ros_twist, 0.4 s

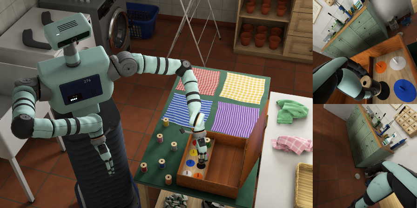R 404 5 270, 0 0 -100, 100 0 0, 81, tips 13 -10 103, 18 89 104, 3 90 105. L 431 453 105, 0 0 -100, -100 9 0, 24, tips 13 -19 105, 18 -54 106, 3 -57 105. Base. Camera 1386 -110 1550, -68 25 -69, 39 92 -5

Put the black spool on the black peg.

right_twist: {linear: {x: 0.000, y: 0.000, z: 0.000}, angular: {x: 0.00, y: 0.00, z: 0.00}}
right_gripper: {position: 0.081}
right_thumb: {thumb_x: 0.000, thumb_y: 0.000, thumb_z: 0.000}
right_index: {index_x: 0.000, index_y: 0.000, index_z: 0.000}
right_middle: {middle_x: 0.000, middle_y: 0.000, middle_z: 0.000}
left_twist: {linear: {x: 0.001, y: -0.001, z: -0.025}, angular: {x: 0.00, y: 0.00, z: 0.00}}
left_gripper: {position: 0.009}
left_thumb: {thumb_x: 0.000, thumb_y: 0.000, thumb_z: 0.000}
left_index: {index_x: 0.000, index_y: 0.000, index_z: 0.000}
left_middle: {middle_x: 0.000, middle_y: 0.000, middle_z: 0.000}
cmd_vel: {linear: {x: 0.000, y: 0.000}, angular: {z: 0.000}}
